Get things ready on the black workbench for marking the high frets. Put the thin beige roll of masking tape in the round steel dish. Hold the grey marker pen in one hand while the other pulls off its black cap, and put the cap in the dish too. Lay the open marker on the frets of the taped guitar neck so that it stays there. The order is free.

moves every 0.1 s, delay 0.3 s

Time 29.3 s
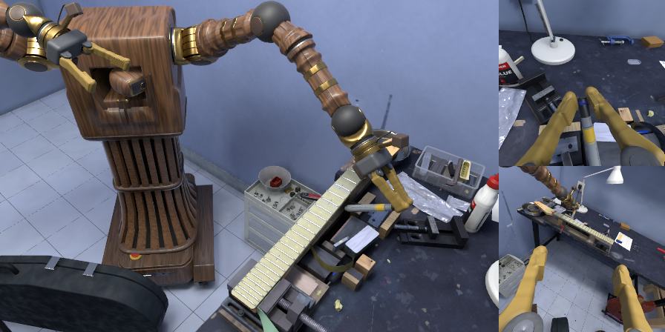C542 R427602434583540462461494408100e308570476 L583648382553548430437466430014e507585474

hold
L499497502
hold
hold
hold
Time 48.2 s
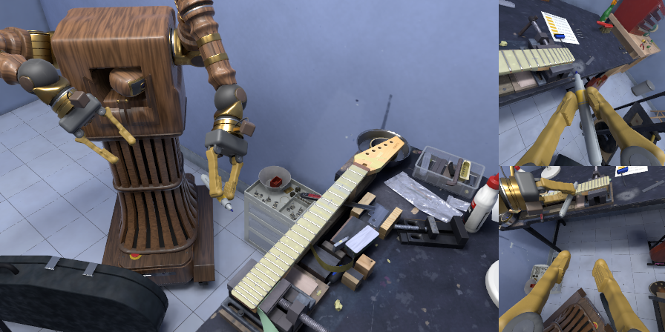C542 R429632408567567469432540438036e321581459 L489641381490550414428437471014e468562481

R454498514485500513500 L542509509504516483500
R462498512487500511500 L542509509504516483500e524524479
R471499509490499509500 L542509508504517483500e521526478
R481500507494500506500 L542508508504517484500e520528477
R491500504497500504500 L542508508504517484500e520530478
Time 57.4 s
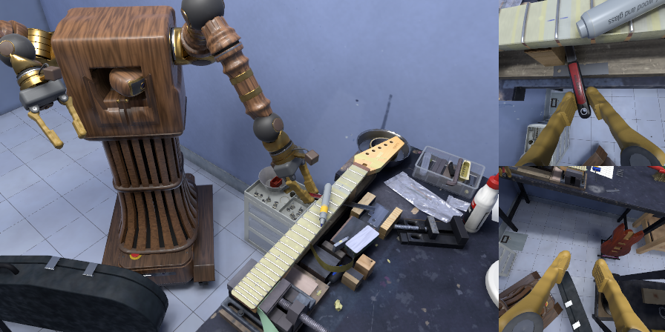C542 R402631416549571449428500431036e307572475 L540679416552581473454500411015e474575468

L489495488498497497500
L481495478499494497500
L476497472499493499500
L476500474501493503500
L481501481502495506500
L489501490503497508500
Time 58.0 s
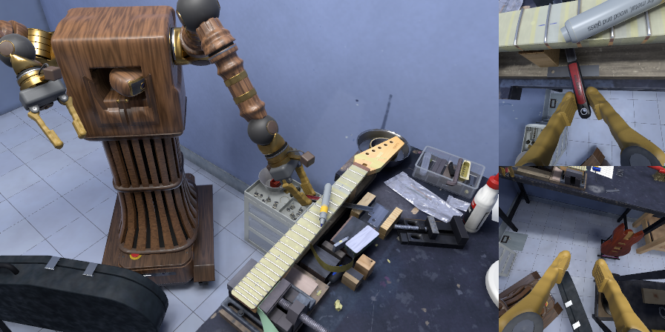C542 R402631416549571449427500431036e307572475 L535677411555580475458500409015e472576466

L494500497503499508514
L498500501502500506500
hold
hold
hold
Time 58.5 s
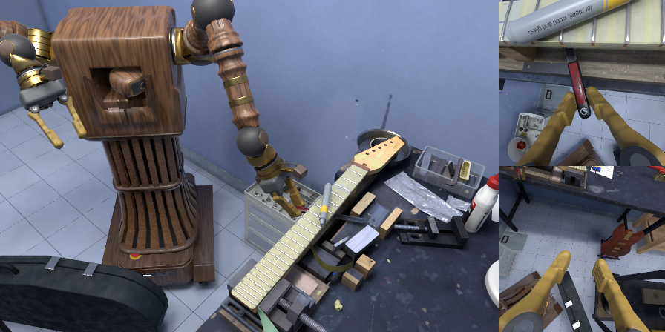C542 R402631416549571449428500431036e307572475 L529678405550585481463501407019e483576469

hold
L496489503
L492477504499500500521
L486461506
L483451508
L483447508
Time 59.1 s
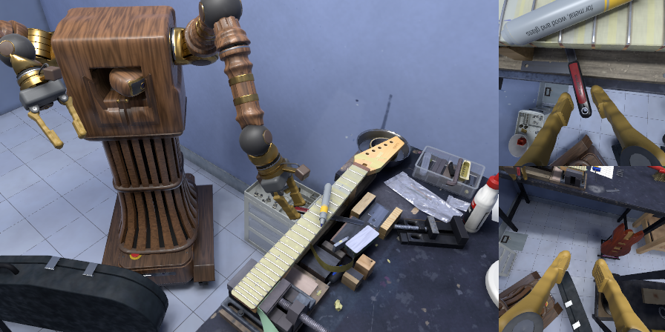C542 R402632416549571449427500431036e307572475 L529677405548586481463500407030e483574471

L485451507
L488461506
L491472505501500500500
L495484504
hold
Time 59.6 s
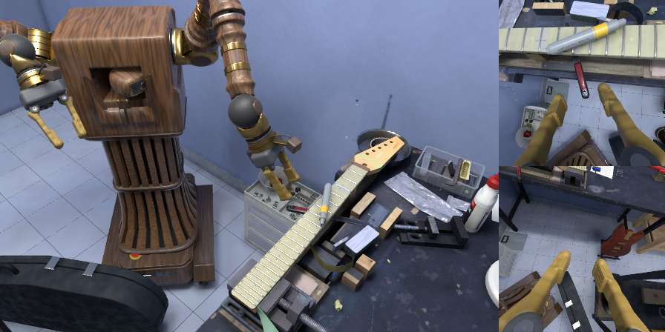C542 R402631416549571449428500431036e307572475 L523657407548586481463499407050e482563482

hold
hold
hold
hold
hold
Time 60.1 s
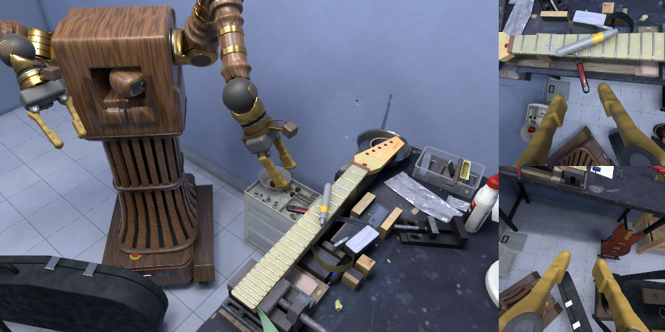C542 R402631416549571449428500431036e307572475 L521652408548586481463500407050e482561484

hold
hold
hold
hold
hold
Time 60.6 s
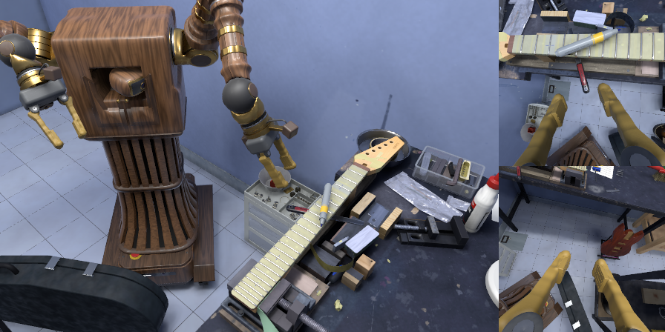C542 R402631416549571449427500431036e307572475 L521652408548586481463500407050e482561484

hold
hold
hold
hold
hold
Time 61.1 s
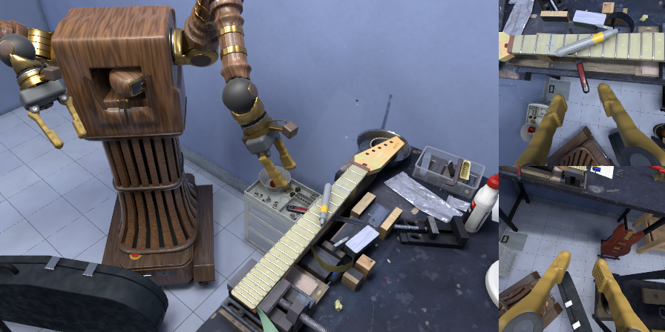C542 R402631416549571449427500431036e307572475 L521652408548586481463500407050e482561484

done
